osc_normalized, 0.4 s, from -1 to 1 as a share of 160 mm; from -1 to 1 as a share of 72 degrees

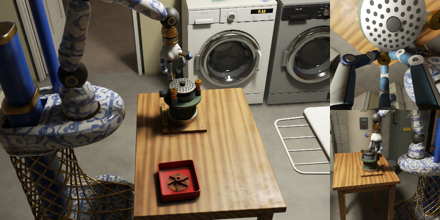R 437 78 989, 0 0 -100, -94 -33 -1, 20, tips 0 -20 146, 15 8 146, -15 8 146. Base. Camera 410 -1196 1784, -1 80 -61, 100 -3 -4

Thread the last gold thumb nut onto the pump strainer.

[0.011, 0.003, -0.003, 0.000, -0.002, 0.055, 0.70, 0.000, -0.104, 0.047, 0.109, 0.070, 0.058, -0.093, 0.082, 0.056, 0.000, 0.000, 0.000]
